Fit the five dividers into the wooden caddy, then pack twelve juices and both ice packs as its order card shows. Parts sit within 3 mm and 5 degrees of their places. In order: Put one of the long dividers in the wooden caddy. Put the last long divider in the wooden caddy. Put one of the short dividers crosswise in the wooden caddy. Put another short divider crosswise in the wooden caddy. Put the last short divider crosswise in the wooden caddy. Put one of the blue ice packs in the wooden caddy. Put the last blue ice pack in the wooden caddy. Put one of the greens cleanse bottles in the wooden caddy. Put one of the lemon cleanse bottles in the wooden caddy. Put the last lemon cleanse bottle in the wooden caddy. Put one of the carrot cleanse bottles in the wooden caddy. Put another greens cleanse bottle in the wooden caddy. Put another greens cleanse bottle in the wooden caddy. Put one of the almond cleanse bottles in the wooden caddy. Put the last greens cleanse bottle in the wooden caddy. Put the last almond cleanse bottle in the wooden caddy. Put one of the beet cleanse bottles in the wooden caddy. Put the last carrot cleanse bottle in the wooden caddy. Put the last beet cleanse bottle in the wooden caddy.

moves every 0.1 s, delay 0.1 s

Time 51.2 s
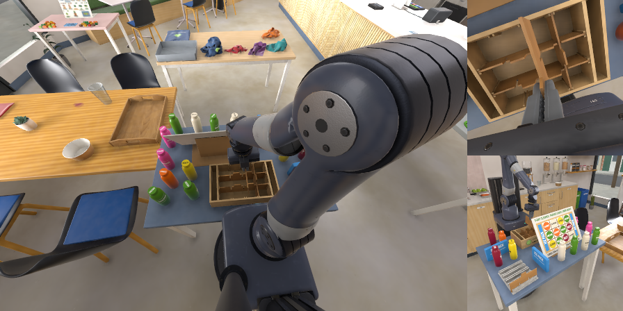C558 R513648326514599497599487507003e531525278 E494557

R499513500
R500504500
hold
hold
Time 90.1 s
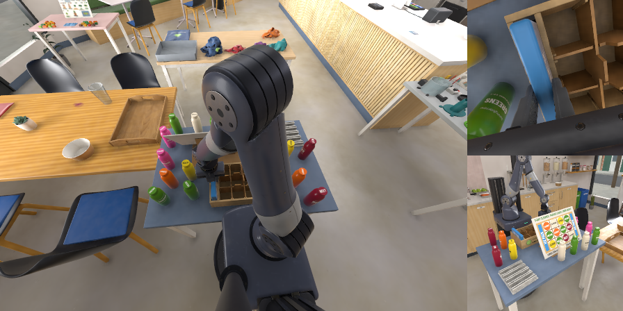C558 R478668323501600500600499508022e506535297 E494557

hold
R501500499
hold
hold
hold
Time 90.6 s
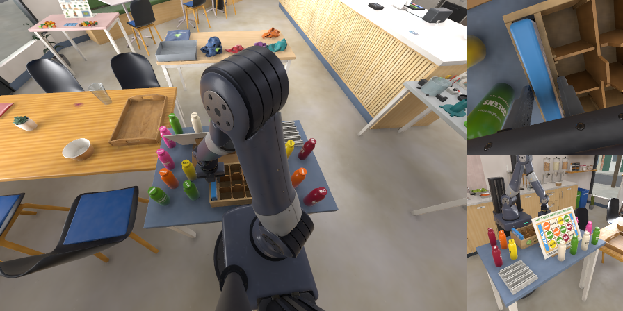C558 R478669323501600499600499508036e505535297 E494557

R501490500
R500479499
R495466498501500501500
R487459496501500501515
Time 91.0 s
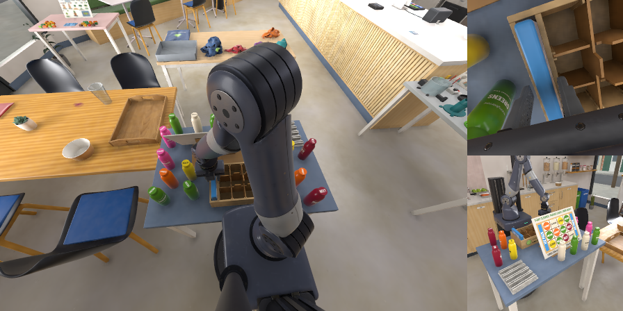C558 R478663322501600499600499508036e508533294 E494557

R475464492500500500500
R464474489
R457483487
R458490487
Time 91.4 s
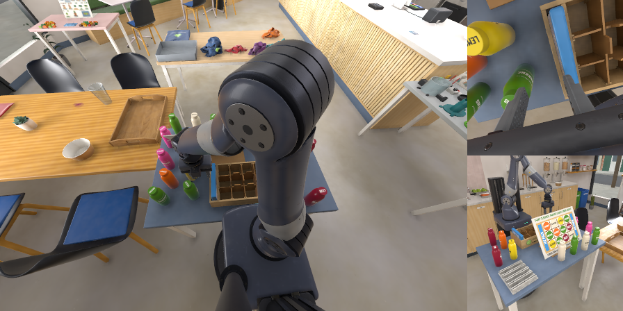C558 R465649319501600500600499508051e513529285 E494557

R467494490
R479496493500501501500
R491497497
R498499499
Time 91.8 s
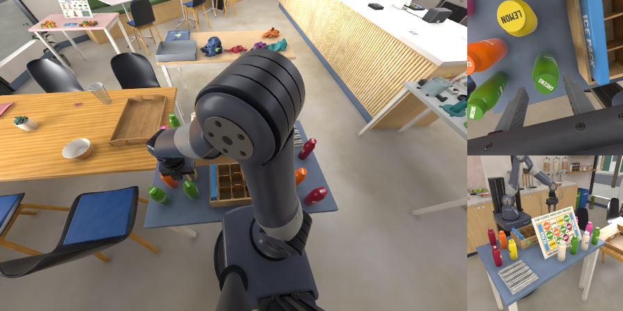C558 R453646315501600500600499507051e507531284 E494557

hold
hold
R502508496
R504518492
R504524493
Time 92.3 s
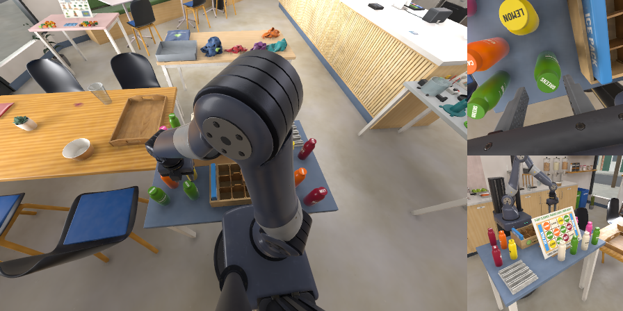C558 R452648314500600500600500507051e506531284 E494557

R502523497
R501518500
R501511500
R502504500
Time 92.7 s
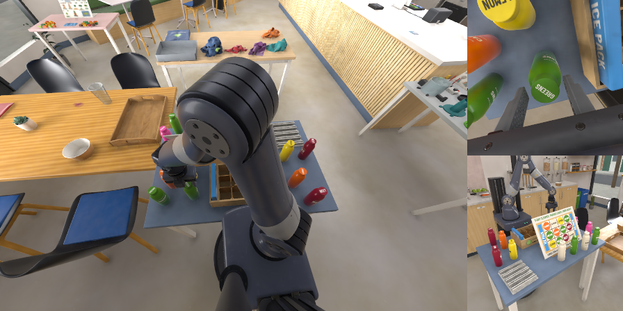C558 R453658312501600500600499507051e500534287 E494557

hold
hold
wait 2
R501500500500500500460
R501500500500500500460
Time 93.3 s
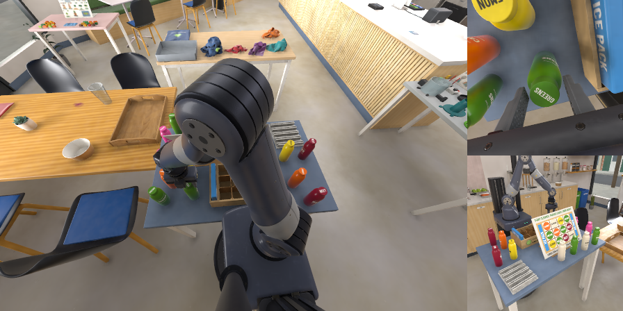C558 R453659312501600500600499507051e500535287 E494557

R501499500500500500460
R501499500500500500462
hold
hold
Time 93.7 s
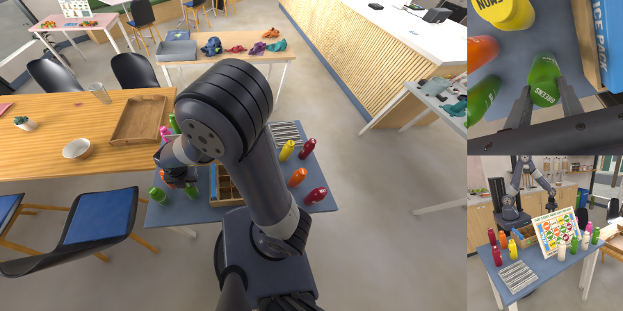C558 R453659312501600500600499507035e499535287 E494557

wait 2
R501489500
R501476500
R503461500
R507451499
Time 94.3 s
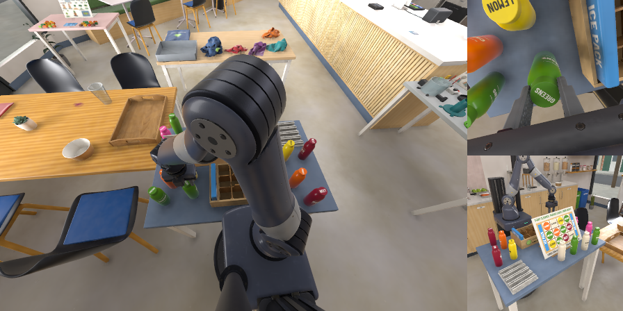C558 R453652312501600500600499507035e503533286 E494557

R516449498
R526455498
R537464497
R545472496
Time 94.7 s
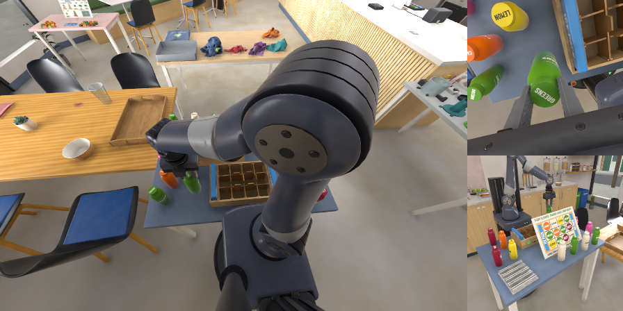C558 R464630312500600500600500507035e524525275 E494557

R551480495
R552486495
R550498495
R545509495
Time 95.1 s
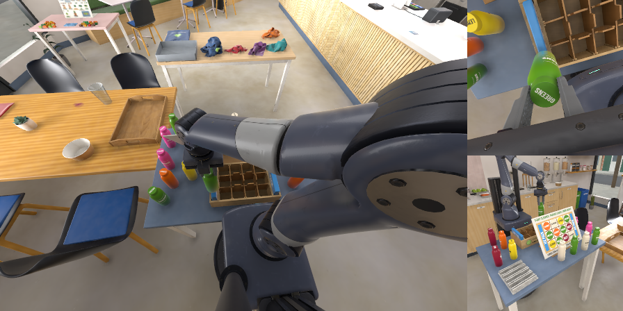C558 R483625310500600500600500507035e537524266 E494557

R528516497
R511517499
R502511501
R501504501
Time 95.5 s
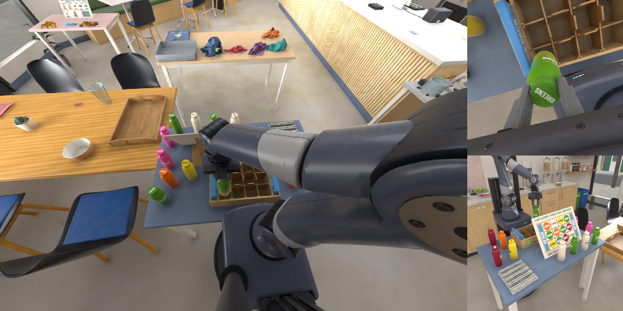C558 R492631309501600499600499507035e542524261 E494557

hold
hold
R500504499
R500509499
